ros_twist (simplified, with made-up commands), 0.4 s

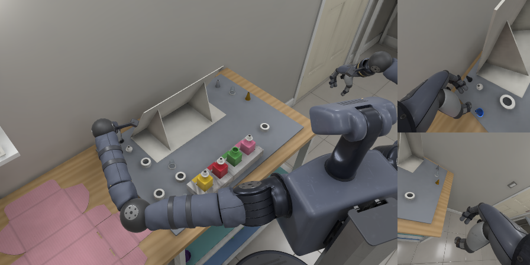R 489 -350 1112, 0 0 -100, 100 9 0, 41, tips 15 19 124, 24 75 126, 6 75 126, -10 40 66, -21 39 59. L 572 547 1000, 0 -8 -100, -100 2 0, 28, tips 15 -25 124, 23 -68 125, 6 -68 125, -10 -40 66, -21 -39 60. Base. Camera -324 512 1985, 64 -21 -74, -31 -95 1

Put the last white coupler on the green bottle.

right_twist: {linear: {x: 0.000, y: 0.000, z: 0.000}, angular: {x: 0.00, y: 0.00, z: 0.00}}
right_gripper: {position: 0.041}
right_thumb: {thumb_x: 0.000, thumb_y: 0.000, thumb_z: 0.000}
right_index: {index_x: 0.000, index_y: 0.000, index_z: 0.000}
right_middle: {middle_x: 0.000, middle_y: 0.000, middle_z: 0.000}
right_ring: {ring_x: 0.000, ring_y: 0.000, ring_z: 0.000}
right_little: {little_x: 0.000, little_y: 0.000, little_z: 0.000}
left_twist: {linear: {x: 0.107, y: -0.040, z: -0.135}, angular: {x: -0.34, y: 0.00, z: 0.02}}
left_gripper: {position: 0.028}
left_thumb: {thumb_x: 0.000, thumb_y: 0.000, thumb_z: 0.000}
left_index: {index_x: 0.000, index_y: 0.000, index_z: 0.000}
left_middle: {middle_x: 0.000, middle_y: 0.000, middle_z: 0.000}
left_ring: {ring_x: 0.000, ring_y: 0.000, ring_z: 0.000}
left_little: {little_x: 0.000, little_y: 0.000, little_z: 0.000}
cmd_vel: {linear: {x: 0.000, y: 0.000}, angular: {z: 0.000}}
